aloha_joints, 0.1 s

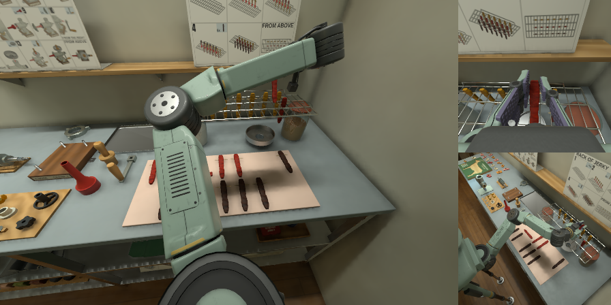R joints -19 112 71 96 131 93 108, 841 -252 316, 91 5 -40, 4 -100 -4, 19. Torso joints 561. Base. Head -6 43. Camera 239 -9 476, 73 -8 -68, -11 -99 0
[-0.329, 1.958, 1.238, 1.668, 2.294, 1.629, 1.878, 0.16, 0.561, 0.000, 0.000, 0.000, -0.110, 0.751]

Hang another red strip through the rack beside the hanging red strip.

[-0.354, 1.922, 1.327, 1.741, 2.487, 1.557, 1.778, 0.09, 0.561, 0.000, 0.000, 0.000, -0.109, 0.751]
